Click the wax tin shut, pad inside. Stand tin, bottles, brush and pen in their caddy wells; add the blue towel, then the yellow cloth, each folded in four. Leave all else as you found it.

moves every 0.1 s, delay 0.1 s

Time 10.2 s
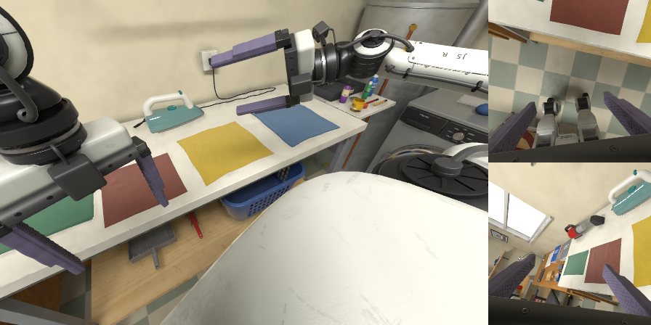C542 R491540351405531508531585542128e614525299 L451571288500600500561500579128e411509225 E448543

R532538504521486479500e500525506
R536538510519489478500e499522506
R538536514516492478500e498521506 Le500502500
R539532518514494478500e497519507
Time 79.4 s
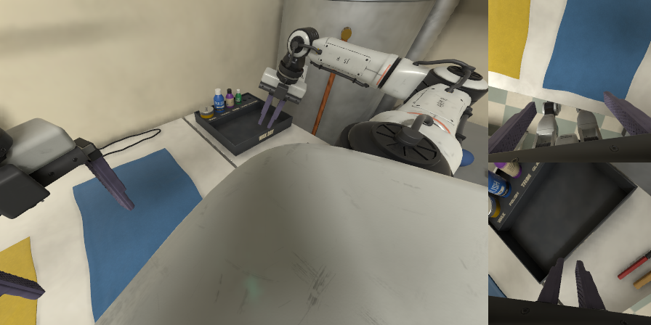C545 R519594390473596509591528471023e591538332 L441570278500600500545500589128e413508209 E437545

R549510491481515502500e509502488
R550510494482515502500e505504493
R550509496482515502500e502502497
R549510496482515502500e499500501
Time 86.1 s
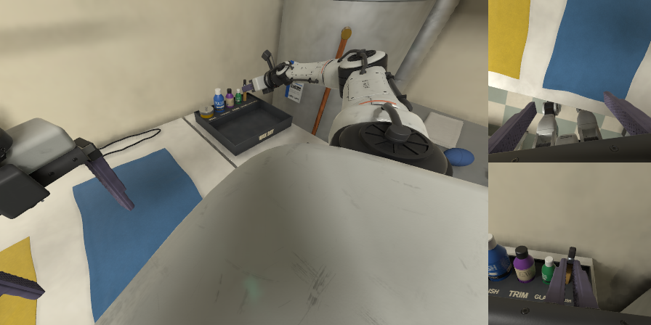C545 R500595466445550567577500563012e562537353 L441570278500600500545500589128e413508209 E437545

hold
hold
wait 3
R499499500
hold
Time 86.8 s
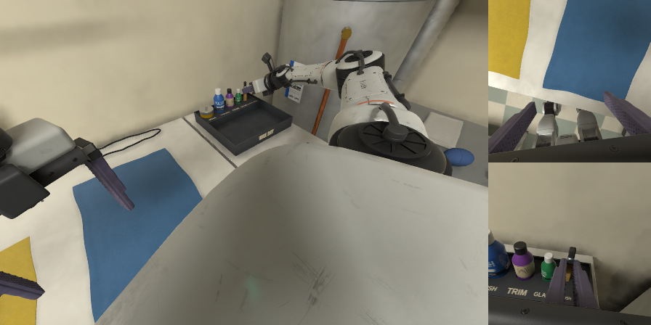C545 R500596466445550567578500563012e561538353 L441570278500600500545500589128e413508209 E437545

hold
hold
R499500499500500500510
R499500500500500500506
hold
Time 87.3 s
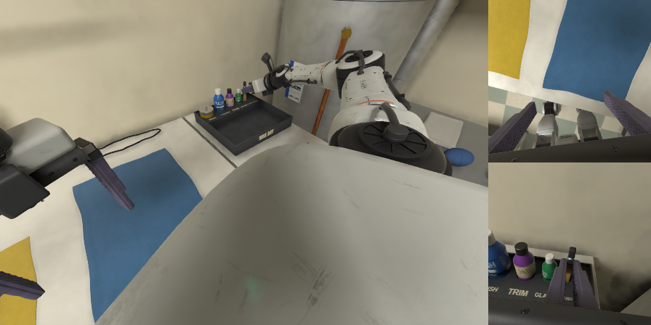C545 R499596465445550567577500563012e561538353 L441570278500600500545500589128e413508209 E437545

hold
hold
hold
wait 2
R508495490
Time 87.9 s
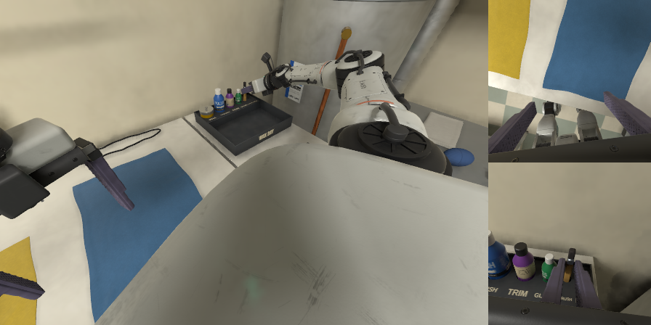C545 R499596466445550567578500563018e561538354 L441570278500600500545500589128e413508209 E437545

R516491479499500501508
R520490473496503501500
R520492469493505501500
R520493466491506501500e531485478
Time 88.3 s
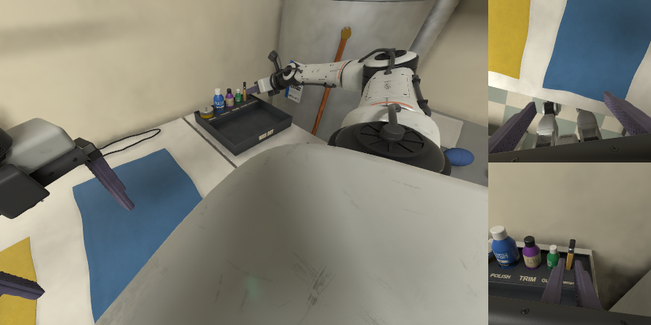C545 R506592456447552567579503561025e572536348 L441570278500600500545500589128e413508209 E437545

R522496459486509502500
R524498454483512502500
R525499450481513502500
R525499449480513502500
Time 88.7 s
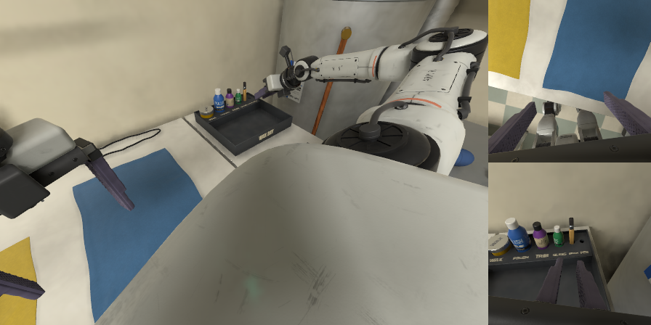C545 R516590438455565562587516546026e585526338 L441570278500600500545500589128e413508209 E437545

R526500449480514502500
R526502449479514503500
R525503451478514503500
R524504455477515503500
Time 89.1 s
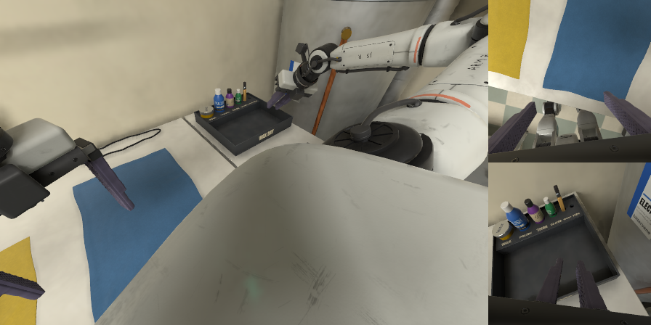C545 R528590416465580549594530519026e592515326 L441570278500600500545500589128e413508209 E437545

R523505461477515503500
R522506466477515503500
R520508472477515503500
R518508477477515502500
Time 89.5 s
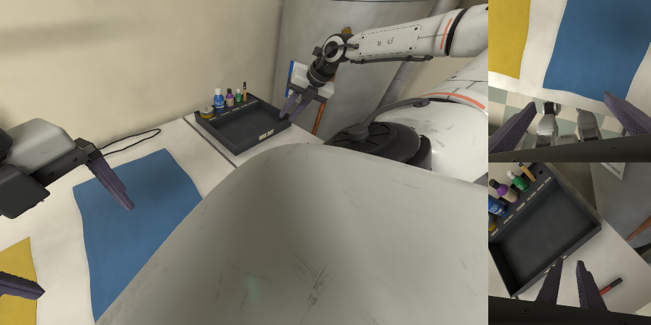C545 R538592400470591528593535486026e595510319 L441570278500600500545500589128e413508209 E437545

R516509482477515502500
R516510486478516503500
R515511489478515503500
R515510491478515502500
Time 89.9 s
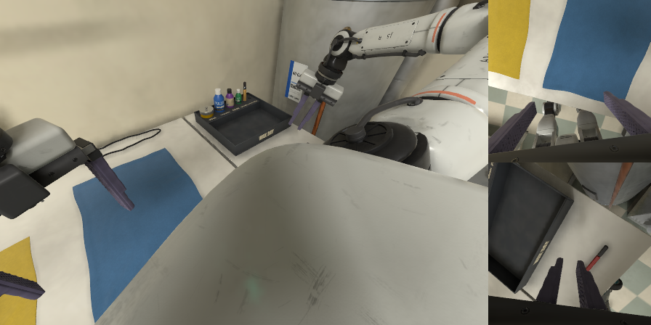C545 R546596392470595503584528453026e593510322 L441570278500600500545500589128e413508209 E437545

R514509491479515502500
R514510491479515502500e491517519
R514514492479515502500e489520521
R512519494481514502500
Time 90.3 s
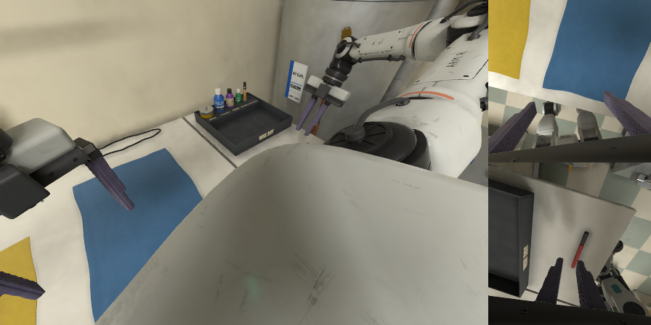C545 R552601389464591479569511429026e588515331 L441570278500600500545500589128e413508209 E437545

R507523496488509501500
R503523498495503500500
R501514499
hold
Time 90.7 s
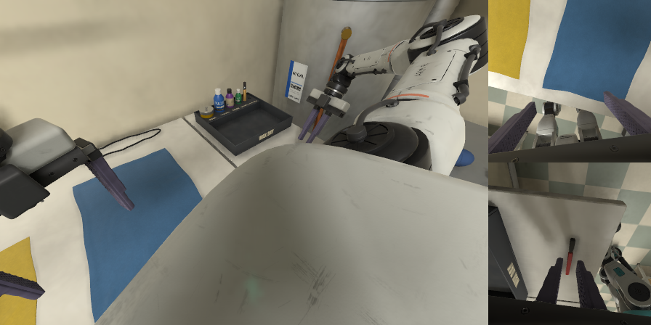C545 R555610387460586469561499421026e584522338 L441570278500600500545500589128e413508209 E437545

hold
hold
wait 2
R501501500
hold
